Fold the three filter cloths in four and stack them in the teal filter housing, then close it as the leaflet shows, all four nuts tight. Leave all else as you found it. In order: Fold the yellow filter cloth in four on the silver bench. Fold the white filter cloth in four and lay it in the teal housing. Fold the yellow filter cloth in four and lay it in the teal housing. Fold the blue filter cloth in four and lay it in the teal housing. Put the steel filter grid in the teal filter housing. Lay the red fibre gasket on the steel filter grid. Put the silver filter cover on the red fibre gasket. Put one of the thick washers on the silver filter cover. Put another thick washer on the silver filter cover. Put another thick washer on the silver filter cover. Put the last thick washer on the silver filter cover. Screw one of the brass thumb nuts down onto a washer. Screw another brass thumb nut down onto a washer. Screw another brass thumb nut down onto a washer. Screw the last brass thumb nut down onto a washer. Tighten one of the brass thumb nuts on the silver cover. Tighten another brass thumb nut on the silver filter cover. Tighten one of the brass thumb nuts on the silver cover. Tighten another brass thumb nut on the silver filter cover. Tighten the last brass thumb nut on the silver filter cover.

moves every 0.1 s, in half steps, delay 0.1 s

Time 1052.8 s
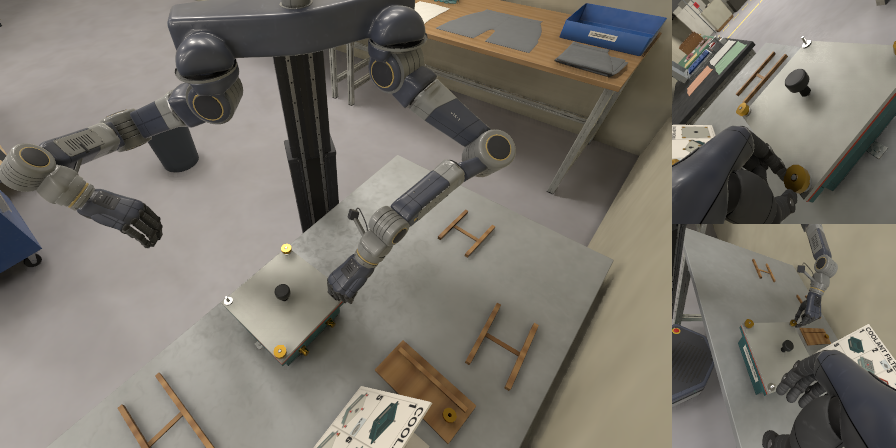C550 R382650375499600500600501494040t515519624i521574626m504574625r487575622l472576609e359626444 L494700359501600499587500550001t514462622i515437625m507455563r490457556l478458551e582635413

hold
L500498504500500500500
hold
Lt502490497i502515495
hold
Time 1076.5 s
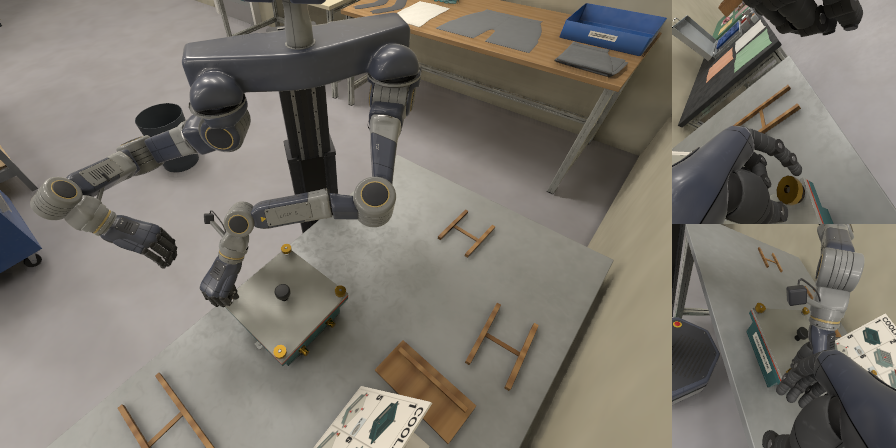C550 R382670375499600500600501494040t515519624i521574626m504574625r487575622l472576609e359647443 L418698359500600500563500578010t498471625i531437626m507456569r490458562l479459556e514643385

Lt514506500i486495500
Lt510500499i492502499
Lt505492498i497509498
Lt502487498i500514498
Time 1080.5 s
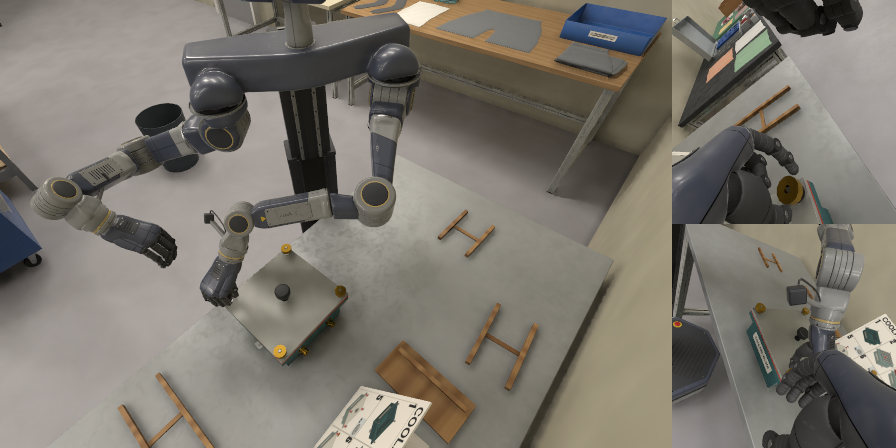C550 R382670376499600500600501494040t515519624i521574626m504574625r487575622l472576609e359647443 L418698359500600500563500578015t504474625i526434626m507456569r490458562l479459556e514643385

Lt508498499i492503499
Lt504491498i498510498
Lt502487498i501514498
Lt499488498i502513498
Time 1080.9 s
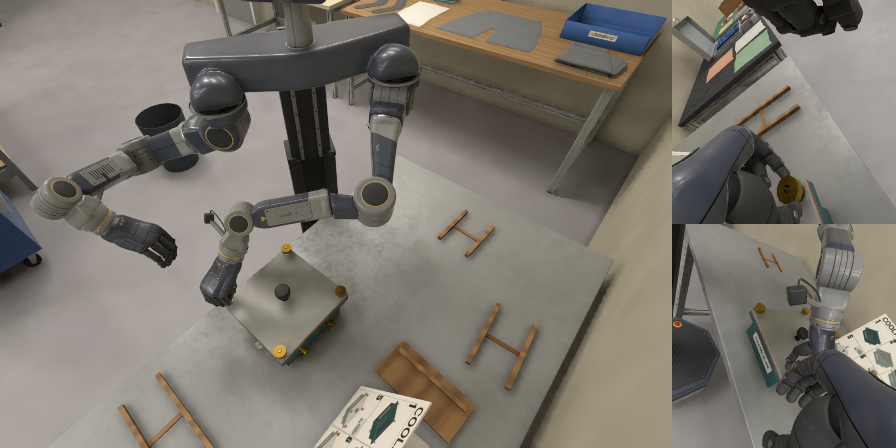C550 R382670376499600500600501494040t515519624i521574626m504574625r487575622l472576609e359647443 L418698359500600500563500578014t514474624i515435625m507456569r490458562l479459556e514643385

Lt498488498i502512497
Lt497487497i503512496
Lt497487497i504513496
Lt496486497i505513496
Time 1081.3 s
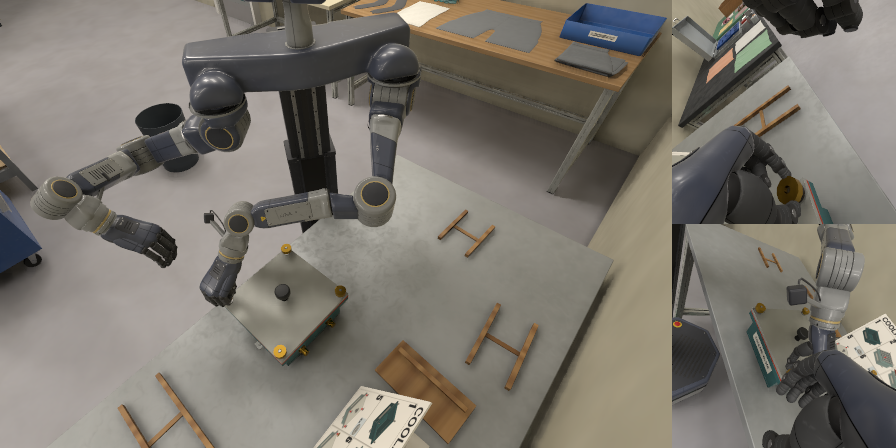C550 R382670376499600500600501494040t515519624i521574626m504574625r487575622l472576609e359647443 L418698359500600500563500578013t512474624i517436626m507456569r490458562l479459556e514643385

Lt497485498i505514497
Lt497484498i503514496
Lt499484498i501515496
Lt501484498i499514496
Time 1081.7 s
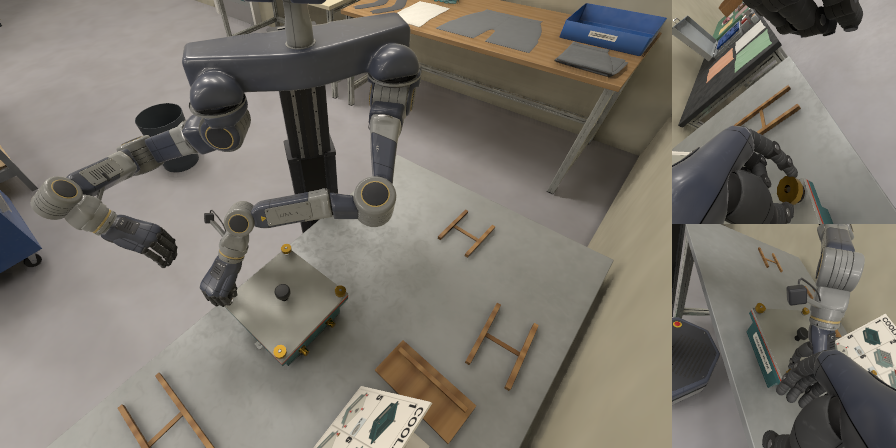C550 R382670376499600500600501494040t515519624i521574626m504574625r487575622l472576609e359647443 L418698359500600500563500578008t503470624i526439626m507456569r490458562l479459556e514643385

Lt497497500i503503500
Lt496500500i504499500
Lt496502500i504498500
Lt500504500i501496500
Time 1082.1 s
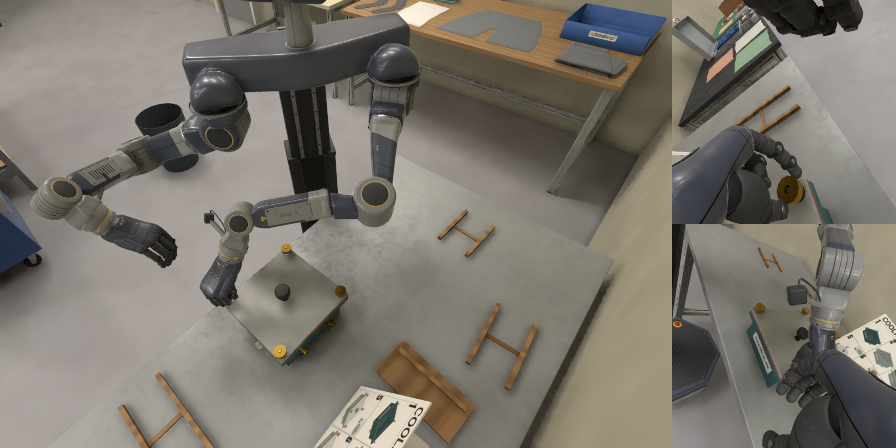C550 R382670376499600500600501494040t515519624i521574626m504574625r487575622l472576609e359647443 L418698359500600500563500578005t498468624i531441626m507456569r490458562l479459556e514643385

Lt507507500i494493500
Lt513508500i487492500
Lt515507500i485494500
Lt511502499i490499499
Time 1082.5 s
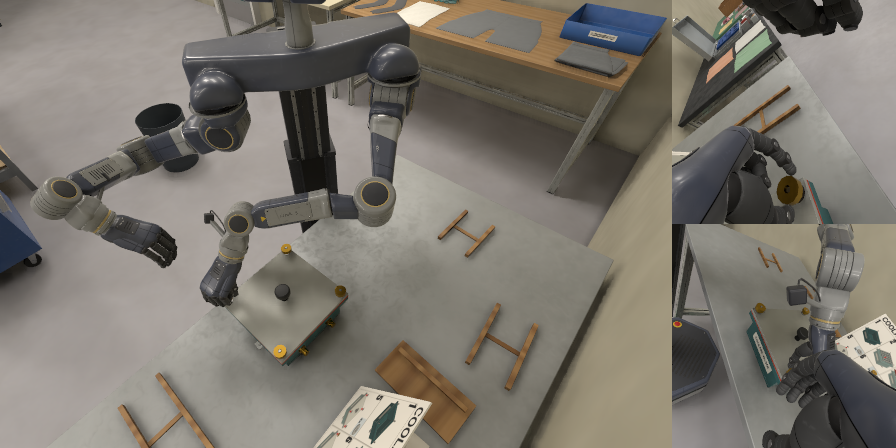C550 R382670376499600500600501494040t515519624i521574626m504574625r487575622l472576609e359647443 L418698359500600500563500578017t507476625i522432626m507456569r490458562l479459556e514643385

Lt506494499i496507499
Lt502487498i500513498
Lt501486498i501513498
Lt498488498i502513497
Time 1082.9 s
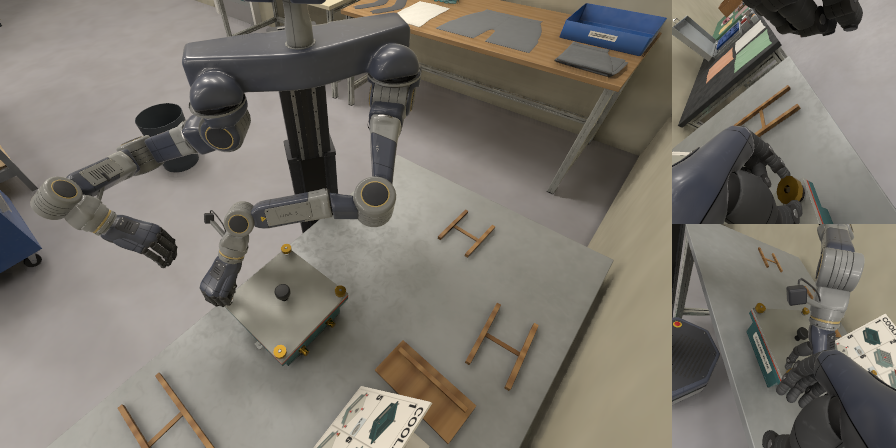C550 R382670376499600500600501494040t515519624i521574626m504574625r487575622l472576609e359647443 L418698359500600500563500578014t514474624i515435626m507456569r490458562l479459556e514643385

Lt498488497i503512496
L502500502t497487497i504513496
Lt496486497i505513496
Lt496485498i505514497
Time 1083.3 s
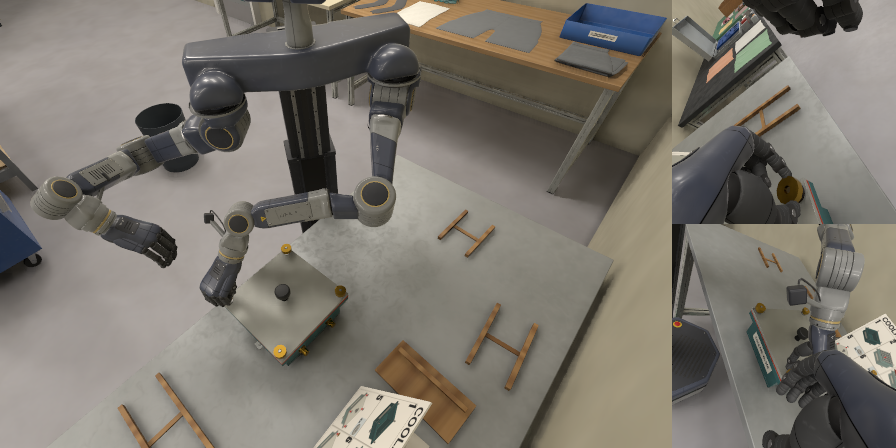C550 R382670376499600500600501494040t515519624i521574626m504574625r487575622l472576609e359647443 L418698359500600500563500578013t511473624i518436626m507456569r490458562l479459556e514643385

Lt497484498i504514497
Lt499484498i502515496
Lt501484498
Li498514496
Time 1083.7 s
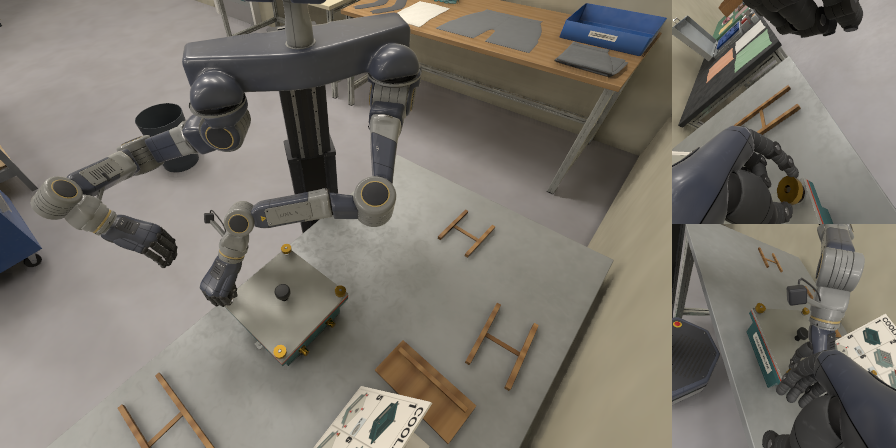C550 R382670376499600500600501494040t515519624i521574626m504574625r487575622l472576609e359647443 L418698359500600500563500578007t502469624i527440626m507456569r490458562l479459556e514643385

Lt496499500i503501500
Lt495501500i505498500
Lt498503500i503496500
Lt504506500i497493500
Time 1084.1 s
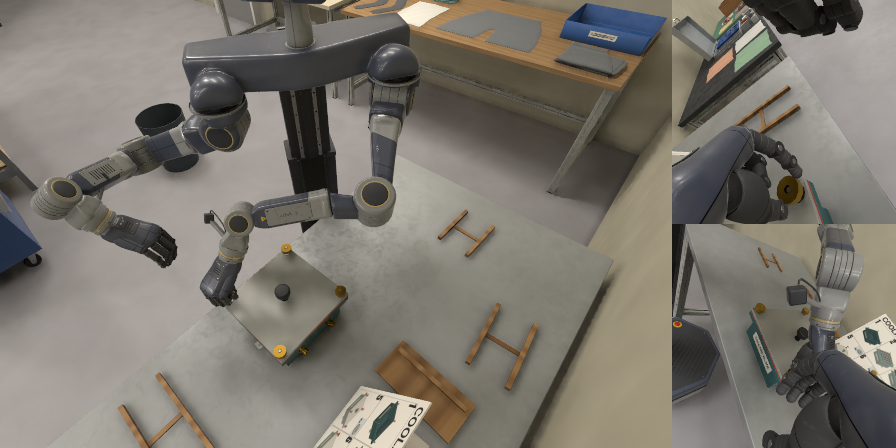C550 R382670376499600500600501494040t515519624i521574626m504574625r487575622l472576609e359647443 L418698359500600500563500578006t497469625i532441626m507456569r490458562l479459556e514643385

Lt511508500i489492500
Lt515508500i485493500
Lt513504500i488497500
Lt507497499i494504499
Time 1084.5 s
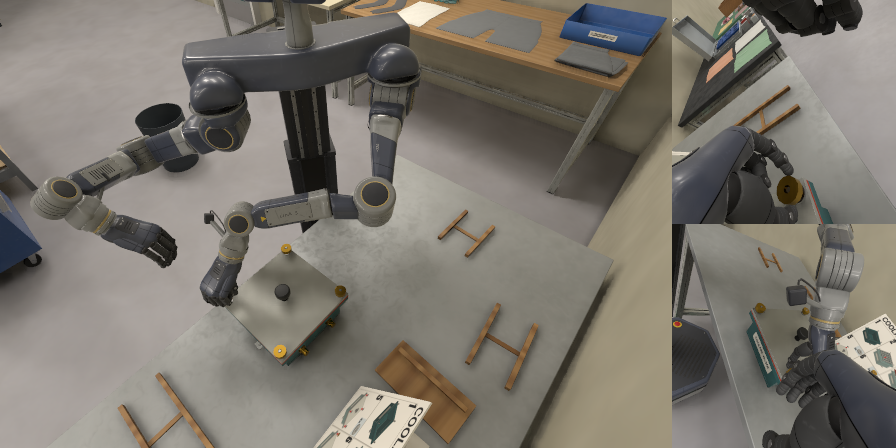C550 R382670376499600500600501494040t515519624i521574626m504574625r487575622l472576609e359647443 L418698359500600500563500578019t510477625i519431626m507456569r490458562l479459556e514643385

Lt503489498i499511498
Lt502486497i501514497
Lt499488497i502513497
Lt498488497
Lt497487498i503512497
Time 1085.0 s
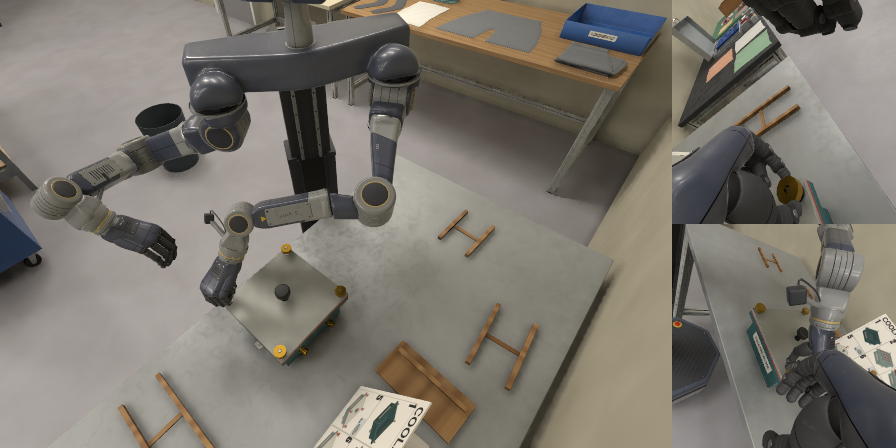C550 R382670376499600500600501494040t515519624i521574626m504574625r487575622l472576609e359647443 L418698359500600500563500578014t514474624i516435625m507456569r490458562l479459556e514643385

Lt496487498i504513497
Lt496486498i505513497
Lt497484497i505514496
Lt498484498i503515496
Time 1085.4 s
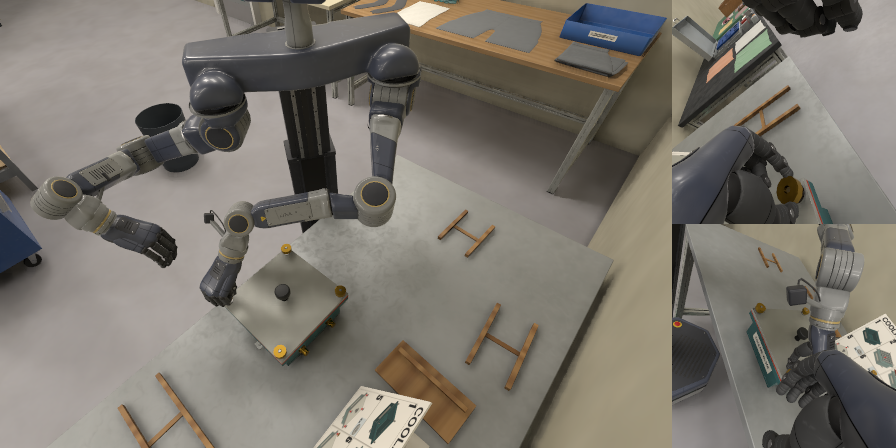C550 R382670376499600500600501494040t515519624i521574626m504574625r487575622l472576609e359647443 L418698359500600500563500578013t510473625i519436626m507456569r490458562l479459556e514643385

Lt500484498i501515496
Lt502484498
Lt497498500i503502500
Lt495500500i504498500
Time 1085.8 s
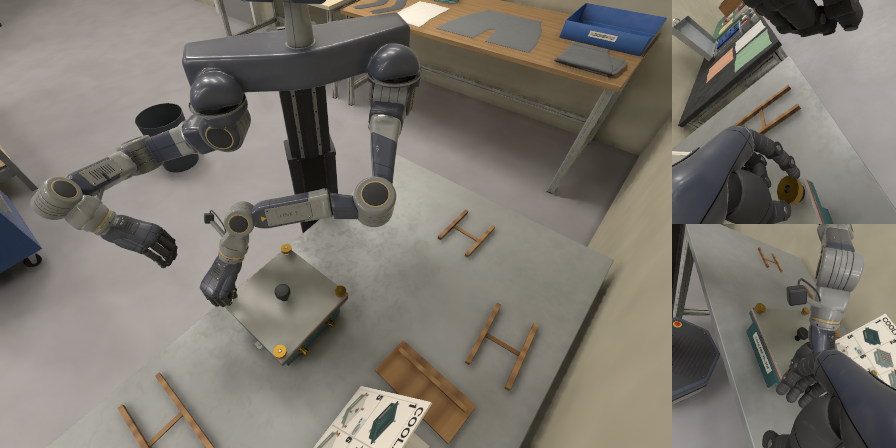C550 R382670376499600500600501494040t515519624i521574626m504574625r487575622l472576609e359647443 L418698359500600500563500578005t501469624i528441626m507456569r490458562l479459556e514643385

Lt496502500i504497500
Lt501504500i499495500
Lt508507500i492492500
Lt514508500i486492500
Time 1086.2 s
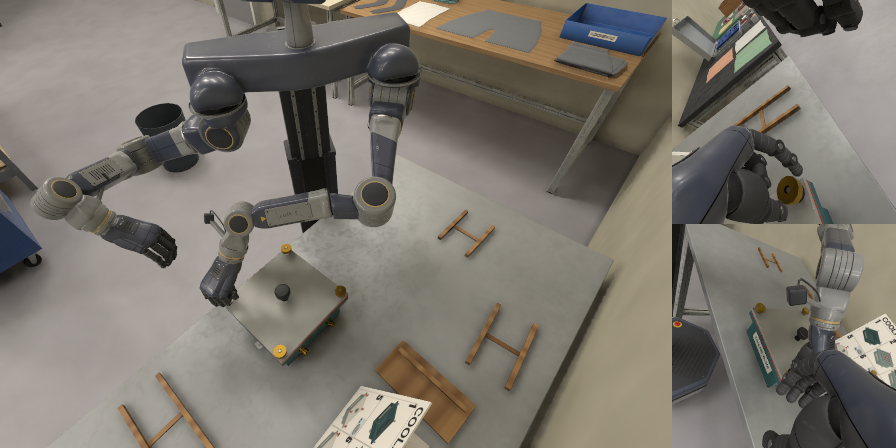C550 R382670375499600500600501494040t515519624i521574626m504574625r487575622l472576609e359647443 L418698359500600500563500578008t497470625i532438626m507456569r490458562l479459556e514643385

Lt514507500i486495500
Lt510500499i492501499
Lt505492498i497509498
Lt502486497i500514497
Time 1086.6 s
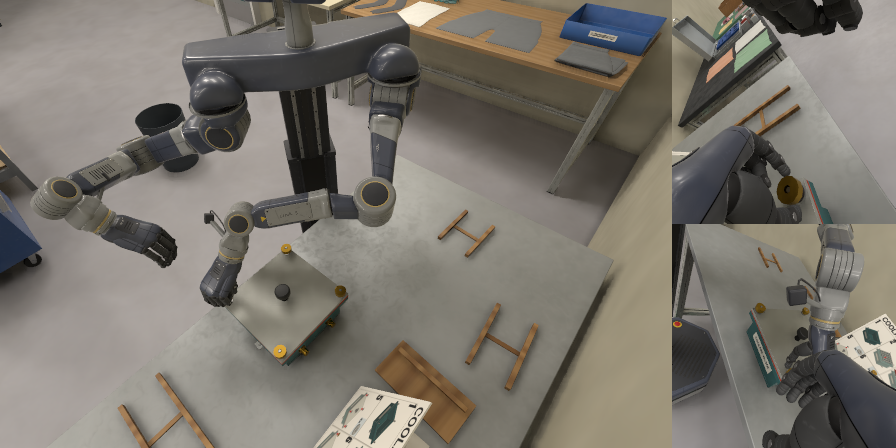C550 R382670376499600500600501494040t515519624i521574626m504574625r487575622l472576609e359647443 L418698359500600500563500578019t513477625i516431626m507456569r490458562l479459556e514643385

Lt499487498i502513498
Lt498488498
Li503512497
Lt497487497i503513496
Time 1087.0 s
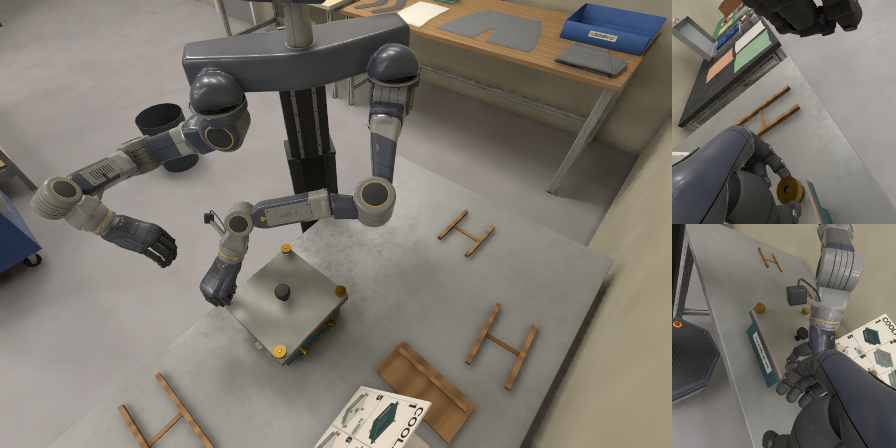C550 R382670376499600500600501494040t515519624i521574626m504574625r487575622l472576609e359647443 L418698359500600500563500578013t513474624i516436626m507456569r490458562l479459556e514643385

Lt496486497i504513496
Lt496485497i505514496
Lt497484498i504514497
Lt499483498i502514496
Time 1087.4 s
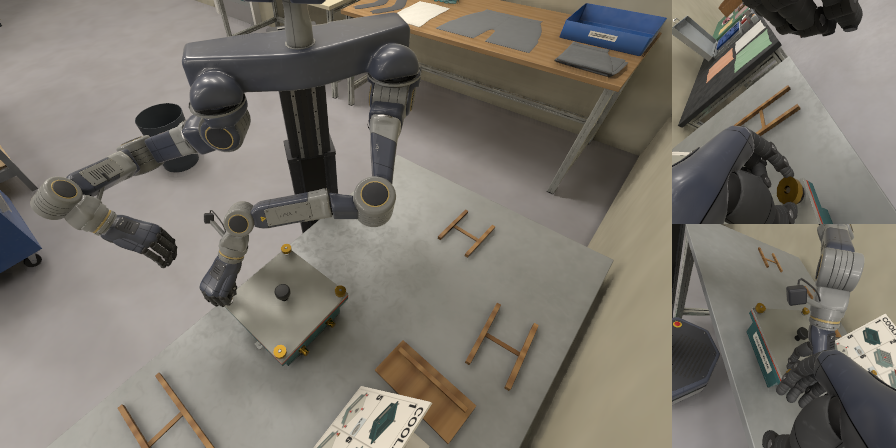C550 R382670376499600500600501494040t515519624i521574626m504574625r487575622l472576609e359647443 L418698359500600500563500578012t507473624i522437626m507456569r490458562l479459556e514643385

Li500514496
Lt497496500i504503500
Lt496499500i504500500
Lt495501500i504498500
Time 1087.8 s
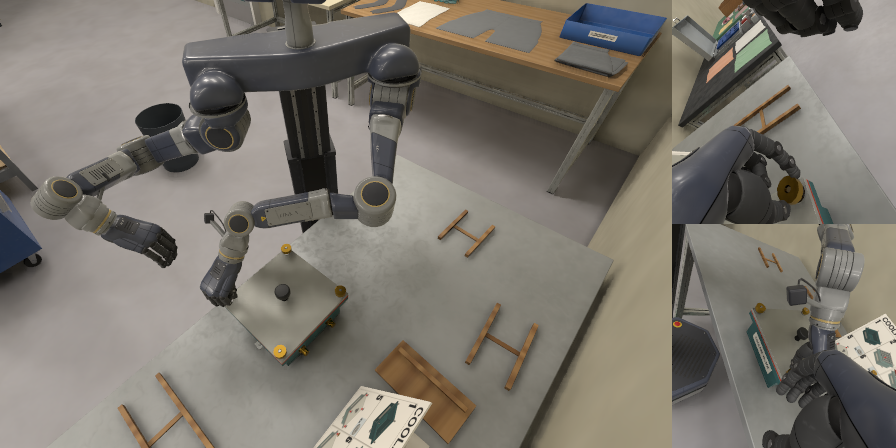C550 R382670376499600500600501494040t515519624i521574626m504574625r487575622l472576609e359647443 L418698359500600500563500578005t500468624i529441626m507456569r490458562l479459556e514643385

Lt499503500i501496500
Lt505507500i495493500
Lt512509500i488492500
Lt515508500i485494500
